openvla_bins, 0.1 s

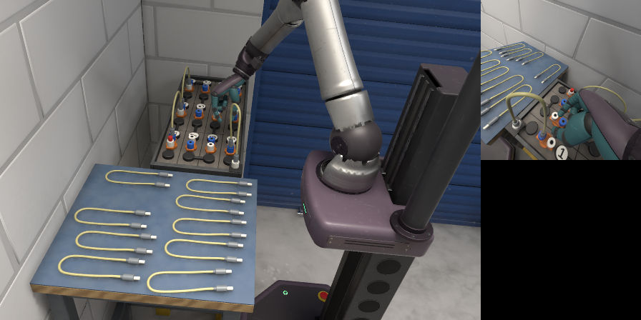R -46 -131 1250, 4 95 31, -98 9 -15, 11, tips 15 29 124, 15 65 125, 6 45 72, -10 41 63, -22 39 58. Base. Camera 792, 9 -79 -61

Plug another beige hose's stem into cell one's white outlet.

125 120 114 133 139 130 33 128 128 128 128 128 128 128 128 129 128 128 128 128 128 128 128 128 128
